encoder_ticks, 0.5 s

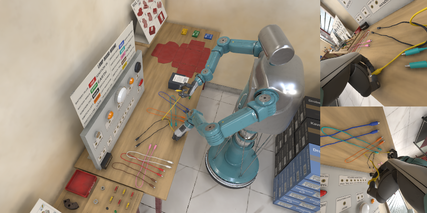R joints 80 21 -101 102 7 -36 -51, 550 68 200, 94 34 0, -24 67 -70, 0, tips 18 36 106, 18 58 109, 6 45 63. L joints 73 45 -109 101 33 -82 130, 461 303 -2, 0 0 -100, -59 -81 0, 0, tips 18 -36 105, 20 -56 107, 7 -43 70. Torso joints 357. Base. Camera 316 1131 1329, 20 -61 -77, -95 -32 0
2961,2290,896,3204,2132,1644,1465,0,18,36,106,18,58,109,6,45,63,2880,2556,807,3198,2422,1114,3529,0,18,-36,105,20,-56,107,7,-43,70,357,0,0,2048

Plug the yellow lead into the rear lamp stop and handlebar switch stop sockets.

2967,2334,897,3242,2133,1641,1465,0,19,53,96,23,39,95,6,45,63,2995,2603,828,3342,2463,1091,3375,0,20,-49,98,22,-43,99,7,-43,64,357,0,0,2048
